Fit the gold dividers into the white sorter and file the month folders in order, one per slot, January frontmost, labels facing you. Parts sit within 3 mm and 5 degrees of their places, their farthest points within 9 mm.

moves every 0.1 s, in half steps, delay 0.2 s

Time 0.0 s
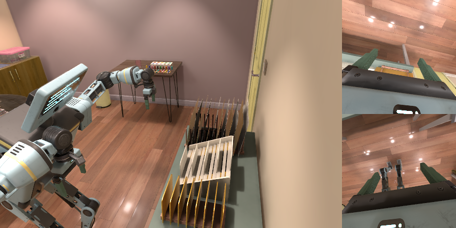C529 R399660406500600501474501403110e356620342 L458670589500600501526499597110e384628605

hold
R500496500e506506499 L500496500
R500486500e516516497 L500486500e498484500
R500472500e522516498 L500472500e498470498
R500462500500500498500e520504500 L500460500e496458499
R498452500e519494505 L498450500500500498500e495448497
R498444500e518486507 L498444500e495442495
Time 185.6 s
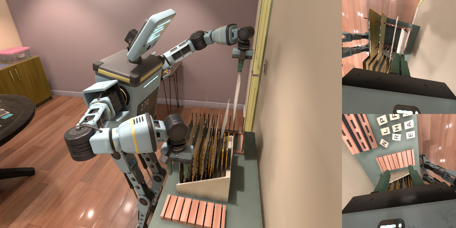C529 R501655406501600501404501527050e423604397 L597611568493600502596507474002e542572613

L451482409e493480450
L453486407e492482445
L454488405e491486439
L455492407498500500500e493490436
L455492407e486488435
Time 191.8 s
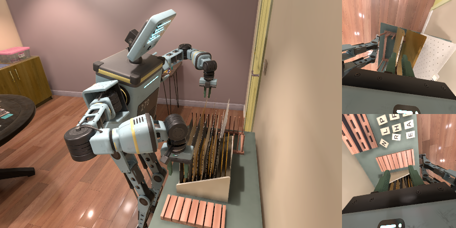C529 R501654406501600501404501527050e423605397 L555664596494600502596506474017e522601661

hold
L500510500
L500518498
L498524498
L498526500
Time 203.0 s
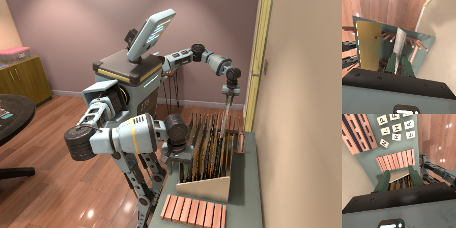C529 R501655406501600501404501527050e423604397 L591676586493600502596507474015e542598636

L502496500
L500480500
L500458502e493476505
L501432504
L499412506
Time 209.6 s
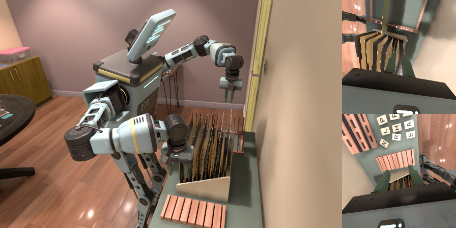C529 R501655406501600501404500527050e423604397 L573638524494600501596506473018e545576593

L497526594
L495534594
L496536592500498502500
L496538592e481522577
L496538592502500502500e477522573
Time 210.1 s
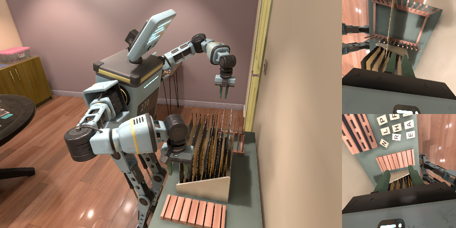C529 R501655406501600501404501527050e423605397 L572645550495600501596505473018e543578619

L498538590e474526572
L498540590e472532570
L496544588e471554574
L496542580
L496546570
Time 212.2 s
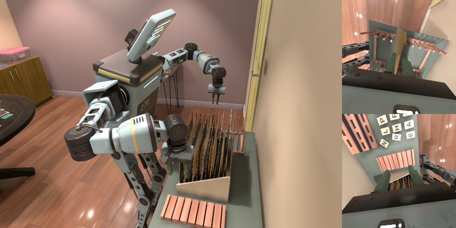C529 R501655406501600501404501527050e423604397 L569675592494600503596507474018e531599652

hold
hold
L502496500
L502478502
L501456504
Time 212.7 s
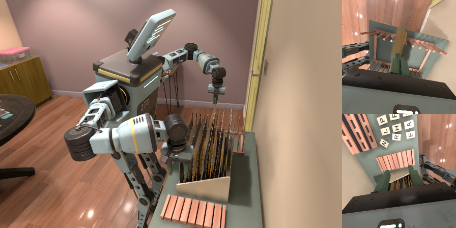C529 R501655406501600501404501527050e423604397 L569675592494600503596507474002e531599652

L499430504
L501410506
L501400506
L501396506e490470502
L505392505e493460495
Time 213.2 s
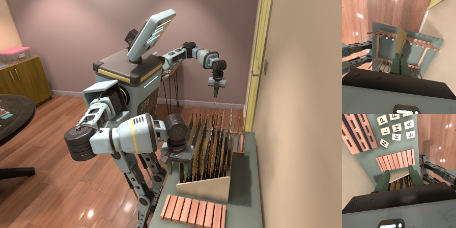C529 R501655406501600501404501527050e423604397 L569660593494600502596506474002e529596654

L512392500
L533402494
L554410486502500500500
L573424479
L583434475e536460427
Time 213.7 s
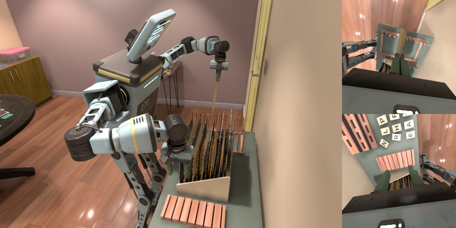C529 R501655406501600501404501527050e423604397 L573632593494600502596507474002e528586651

L588448472e536464416
L590456468e538472406
L584464458e537482398
L570474447e533490392
L538478428500500498500e521488405
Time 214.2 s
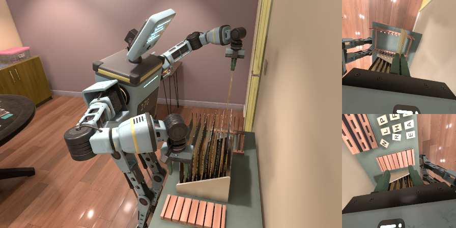C529 R501654406501600501404501527050e423604397 L595614587493600502596507474002e538576630

L508490409e514492418
L486494399500500498500e506492434
L473496395e502490441
L469494396
L467498398
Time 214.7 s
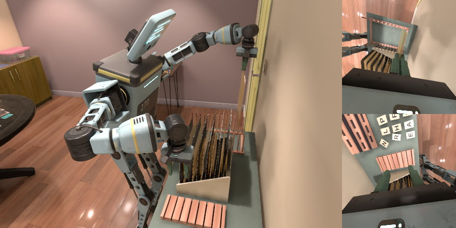C529 R501655406501600501404500527050e423604397 L603610566493600502596507474002e544574605

L466498398498502498500
L463498397
L463498397e486494423
L463500395
L463500395
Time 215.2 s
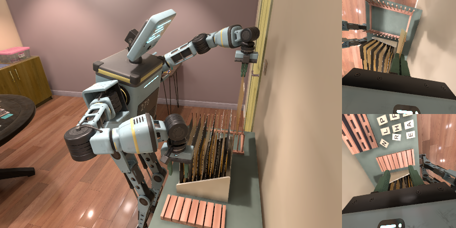C529 R501655406501600501404501527050e423604397 L594608537494600501596506473002e543573588

L461504397
L463504405
L465508417500500502500
L474510444
L484512470
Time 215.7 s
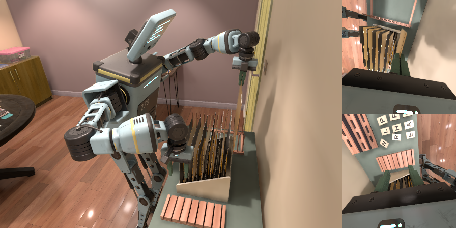C529 R501655406501600501404501527050e423604397 L584609509494600501596506473002e537575563

L494508491
hold
hold
hold
hold
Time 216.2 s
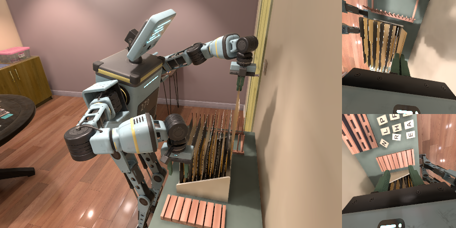C529 R501655406501600501404501527050e423604397 L580611501493600501596507473002e533578554

hold
L499512504
L495526505e519492537
L497550505e524500540
L498568502
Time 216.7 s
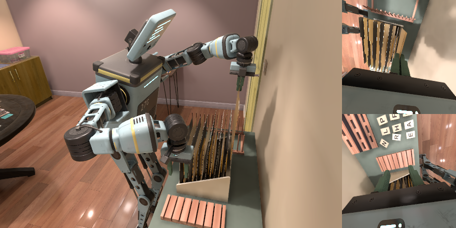C529 R501655406501600501404501527050e423604397 L579612501493600502596507473002e534578556

L500580500
L502580500
L502570500
L502558500e510518510
L500546500
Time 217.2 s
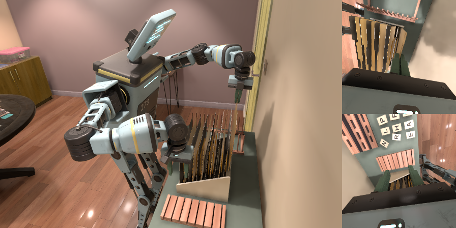C529 R501655406501600501404501527050e423604397 L579630502493600502596507473002e541582565

L500538500
L500532500
L500526500
L500514500
hold
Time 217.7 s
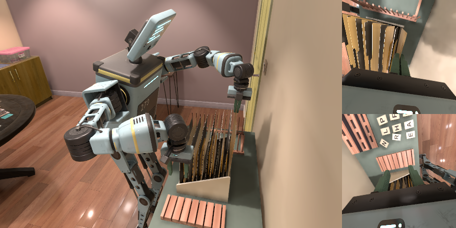C529 R501655406501600501404501527050e423604397 L579643501493600502596507473002e543587566

hold
L500500500500500500510
L500500500500500500506
L500498500
L502484500
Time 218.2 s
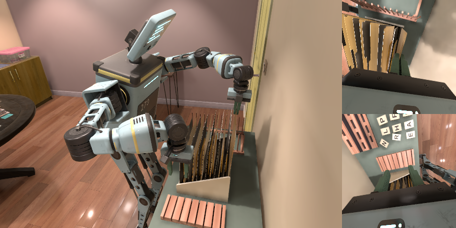C529 R501655406501600501404501527050e423604397 L579645501493600502596507473009e544588567

L500466502
L491446508
L481434520500500498540e495454527
L466432535499500496540
L450442548499498496540
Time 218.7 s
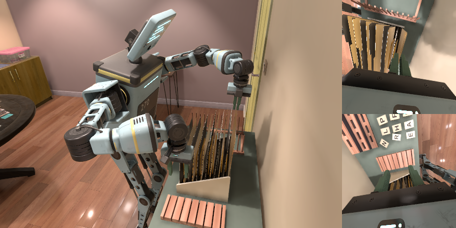C529 R501655406501600501404501527050e423604397 L578636503493600501596507473006e543585567

L441448555499500496540
L439450556499500496540e492454581
L440454551499500496540e486456570
L447460546499500496539e485464562
L460470536e487474543
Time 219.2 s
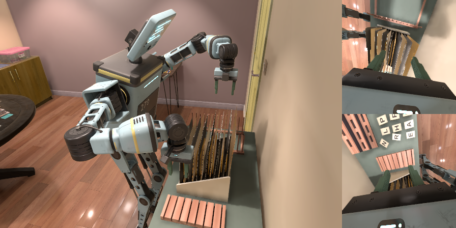C529 R501655406501600501404501527050e423604397 L564620515498600500596502473078e542571586

L476480523e492486524
L488492512
hold
L500502500
hold
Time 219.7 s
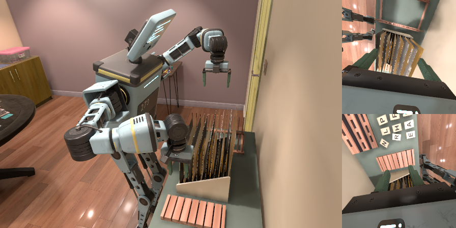C529 R501654406501600501404501527050e423604397 L556614522500600500596500473110e539564597

hold
hold
hold
hold
hold
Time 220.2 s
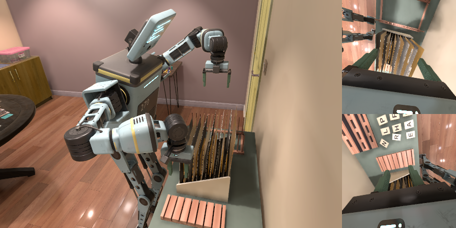C529 R501655406501600501404501527050e423604397 L556614522500600500596500473110e539564597

hold
hold
hold
hold
hold
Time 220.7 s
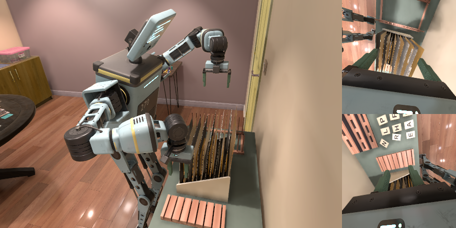C529 R501655406501600501404501527050e423604397 L556614522500600500596500473110e539564597

done
